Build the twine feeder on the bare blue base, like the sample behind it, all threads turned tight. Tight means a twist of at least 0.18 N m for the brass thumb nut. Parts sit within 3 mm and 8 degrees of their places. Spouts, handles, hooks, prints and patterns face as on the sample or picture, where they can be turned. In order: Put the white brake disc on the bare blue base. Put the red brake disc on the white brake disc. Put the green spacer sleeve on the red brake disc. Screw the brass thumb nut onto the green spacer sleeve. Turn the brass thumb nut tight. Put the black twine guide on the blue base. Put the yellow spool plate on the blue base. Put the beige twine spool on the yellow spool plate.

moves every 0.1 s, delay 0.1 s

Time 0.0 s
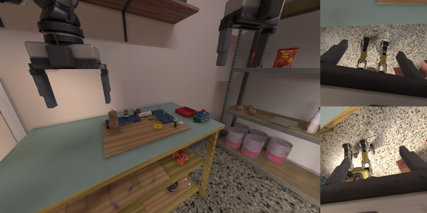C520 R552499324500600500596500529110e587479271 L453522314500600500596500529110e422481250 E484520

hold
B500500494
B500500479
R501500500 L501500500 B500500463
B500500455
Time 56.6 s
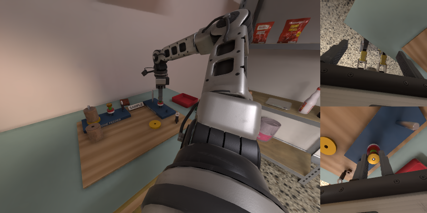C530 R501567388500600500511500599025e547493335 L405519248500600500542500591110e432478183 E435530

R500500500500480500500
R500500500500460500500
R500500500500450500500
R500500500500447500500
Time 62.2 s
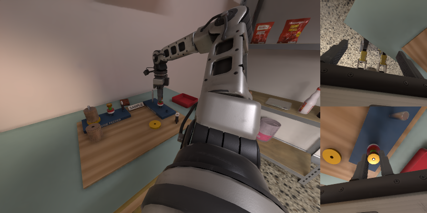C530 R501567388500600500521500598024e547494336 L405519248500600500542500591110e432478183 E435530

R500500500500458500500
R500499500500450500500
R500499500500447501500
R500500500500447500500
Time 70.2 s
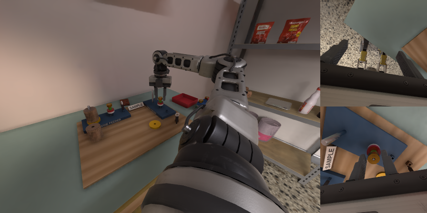C530 R501568388500600500599500485034e558520343 L405519248500600500542500591110e432478183 E435530

hold
hold
R500500500500515500479
R500500500500529500500e500501500
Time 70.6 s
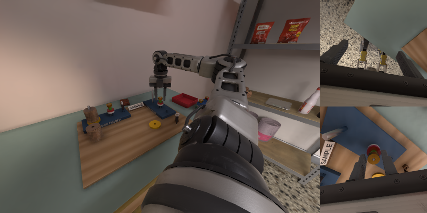C530 R501568388500600500599500489034e558520343 L405519248500600500542500591110e432478183 E435530

R500499500500534500500
R500500500500534500500
R500500500500535500500
R500500500500535500500
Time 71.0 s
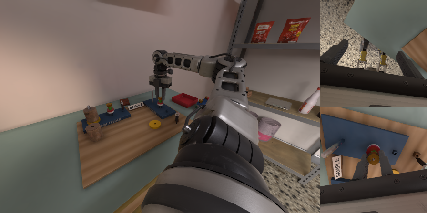C530 R501568388500600500585500448024e558519343 L405519248500600500542500591110e432478183 E435530

R500501500500535500500
R500500500500493500500
hold
hold
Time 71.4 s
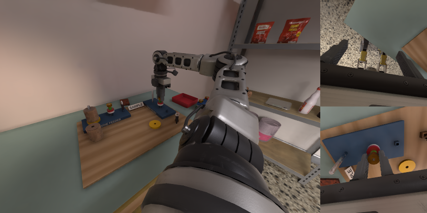C530 R502568388500600500567500426023e558518343 L405519248500600500542500591110e432478183 E435530

hold
hold
R500500500500511500500
R500500500500521500500
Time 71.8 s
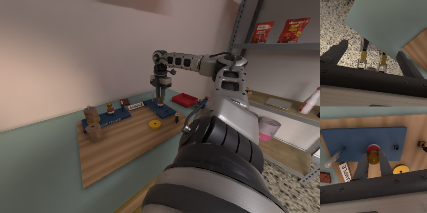C530 R502568388500600500570500429023e558518343 L405519248500600500542500591110e432478183 E435530

R500500500500517500500
hold
hold
R500500500500508500500
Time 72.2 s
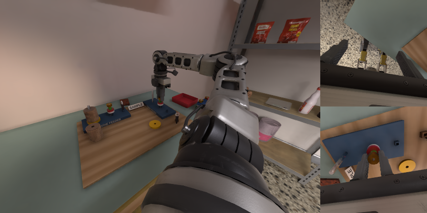C530 R502568388500600500559500419023e558518343 L405519248500600500542500591110e432478183 E435530

R500500500500513500500
R500500500500510500500
R500500500500505500500
hold
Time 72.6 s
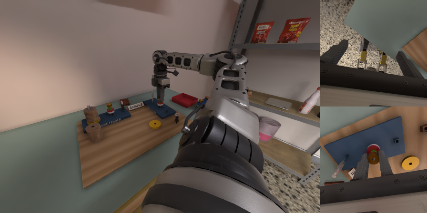C530 R501568388500600500549500413023e558517343 L405519248500600500542500591110e432478183 E435530

hold
R500500500500501500512
hold
hold
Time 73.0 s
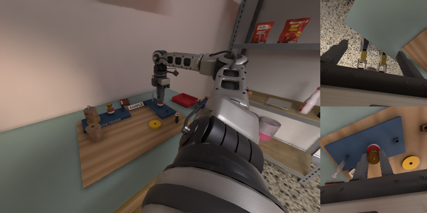C530 R501568388500600500549500413035e558517343 L405519248500600500542500591110e432478183 E435530

hold
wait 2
R500490500
R501481498500500500493
R508479488500503500500
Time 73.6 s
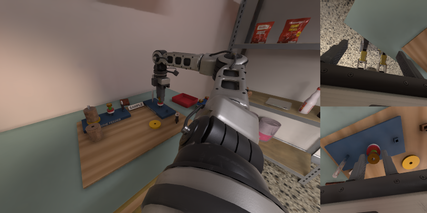C530 R501565388500600500548500412031e558517343 L405519248500600500542500591110e432478183 E435530

R516484477500505500500
R522491467500507500500
R524499461500508500500
R526503459499509500500
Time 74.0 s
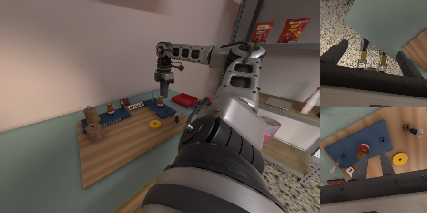C530 R509560377500600501541501409028e568508332 L405519248500600500542500591110e432478183 E435530

R526503460499509500500
R524503463499508500500
R521503467499507500500
R514507478
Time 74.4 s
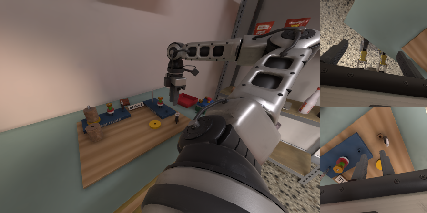C530 R519561361500600500529500404028e579503317 L405519248500600500542500591110e432478183 E435530

R507511489500502500500
R502509496
hold
hold
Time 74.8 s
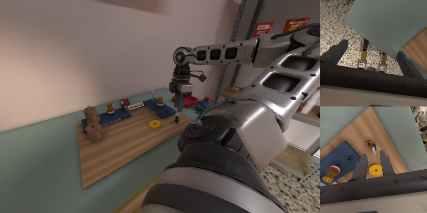C530 R522564356499600500526500403028e581503314 L405519248500600500542500591110e432478183 E435530

hold
R499511500499500499500
R499522500
R499528500
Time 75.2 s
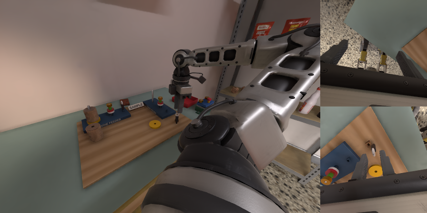C530 R522567356500600499526499403028e580504314 L405519248500600500542500591110e432478183 E435530

R500528500
R500523500
R500517500
R500508500
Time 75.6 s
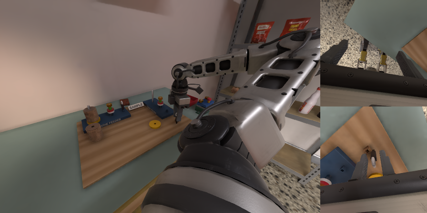C530 R522578356500600499526499403028e580505317 L405519248500600500542500591110e432478183 E435530

hold
R500500500
R500500500500501500472
hold
R500500500500500500500
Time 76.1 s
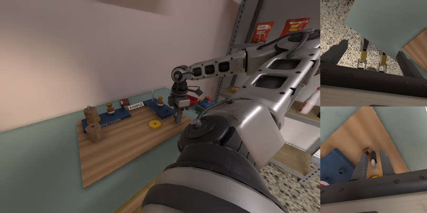C530 R522579356500600499526499403023e579505317 L405519248500600500542500591110e432478183 E435530

hold
hold
hold
R499489503500496500500
R496478508500491500500
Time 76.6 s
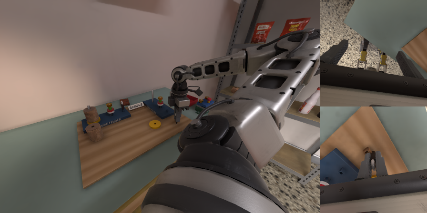C530 R522578356500600499528499404011e579505317 L405519248500600500542500591110e432478183 E435530

R488474523500487500500
R480477536500484500500
R477480540500483500500
R480484536500484500500
